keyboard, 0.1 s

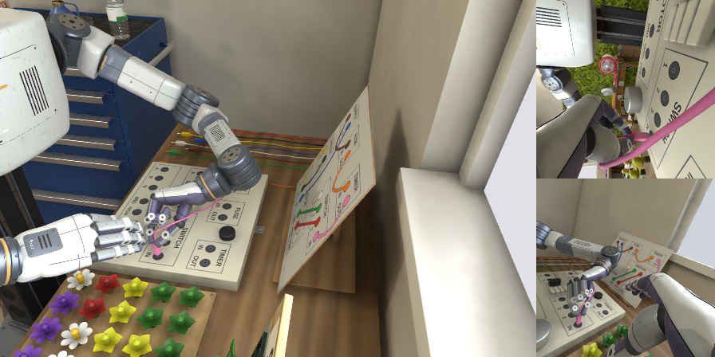R -251 473 449, 23 83 52, 83 -44 34, 96, tips 15 -12 123, 21 106 124, 4 106 125, -13 107 122, -28 104 102. L -212 588 581, -36 68 -64, 93 18 -34, 0, tips 14 -40 123, 16 -56 124, 7 -44 68, -10 -41 61, -21 -40 55. Base. Camera 661, 1 60 80, 100 -2 0

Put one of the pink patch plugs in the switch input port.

L> f2 thumb 0 -2 -1 index 0 2 -1 middle 0 0 -1 ring 0 0 -2 little 0 -1 -1
